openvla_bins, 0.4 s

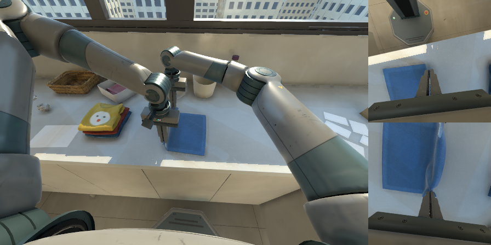R -59 -92 692, -3 67 74, -99 -11 6, 3. L -89 74 547, -4 67 74, -99 -12 5, 5. Base. Head 6 48. Camera 522, 0 -67 -74

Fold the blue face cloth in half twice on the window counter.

154 120 114 129 120 135 8 153 121 115 130 120 135 9 128 128 128 128 128
